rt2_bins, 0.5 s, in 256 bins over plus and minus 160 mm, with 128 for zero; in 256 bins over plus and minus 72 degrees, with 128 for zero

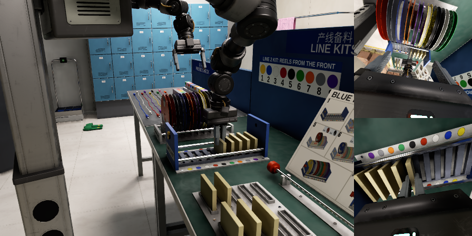R 463 -75 55, 0 0 -100, -97 24 0, 10. L 523 216 292, -12 -48 -87, 97 -24 0, 110. Base. Camera -99 -819 413, 45 85 -28, 88 -47 -3

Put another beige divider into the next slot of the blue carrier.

0 128 128 128 128 128 128 204 128 128 128 128 128 128 0 128 128 128
